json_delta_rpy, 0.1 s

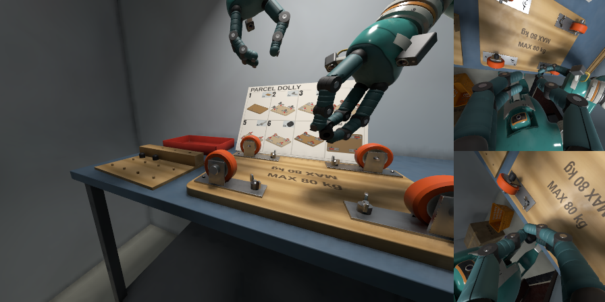R 439 -105 138, -13 54 -83, 48 -70 -53, 2, tips 0 -11 145, 12 0 144, -12 17 147. L 528 -15 269, -24 -27 -93, -5 -96 29, 22, tips 0 21 145, 12 -19 146, -12 -19 147. Base. Camera 191 12 158, 96 12 -25, 13 -99 0

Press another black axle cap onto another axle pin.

{"right": {"position": {"x": 0.2, "y": -22.7, "z": -7.3}, "rotation": {"roll": -1.4, "pitch": 4.1, "yaw": -1.5}, "grip": 0.00}}
